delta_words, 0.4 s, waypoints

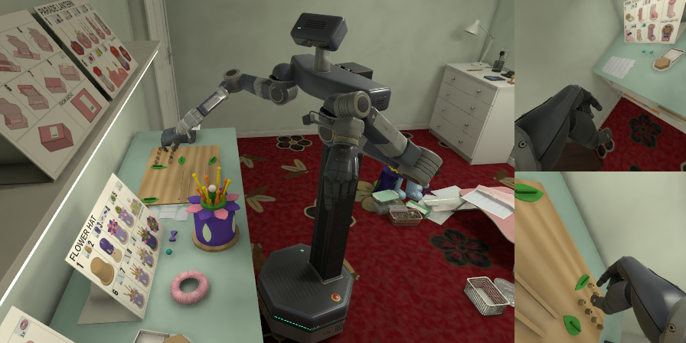R -421 777 1458, -18 89 41, -96 -6 -29, 8, tips 15 30 125, 16 64 126, 7 43 74, -10 40 66, -21 39 60. L 185 511 697, -1 100 0, 31 0 95, 26, tips 15 -18 125, 15 -75 126, 6 -44 74, -10 -40 66, -22 -39 60. Base. Camera 1730, 0 53 85, 100 0 0

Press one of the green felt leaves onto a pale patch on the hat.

R right 9 down 59 away 79 tipaway 3 cw 8 tipright 2 close 1t500500500i500500500m499500500r500500500l500500500 L right 0 open 1t500500500i500500500m500500499r500500500l500500500
